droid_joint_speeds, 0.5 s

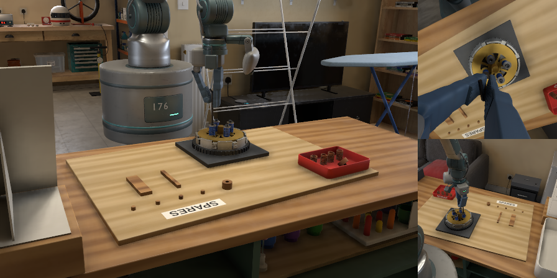R joints -1 28 122 0 29 45, 484 10 160, 1 0 -100, 69 73 1, 4. Torso joints 249. Base. Camera 1462 -563 431, -82 47 -32, 49 87 1

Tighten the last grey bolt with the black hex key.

[-0.01, 0.00, -0.01, -0.02, 0.00, 0.40, 1.00, 0.000, 0.000, 0.000, 0.000]
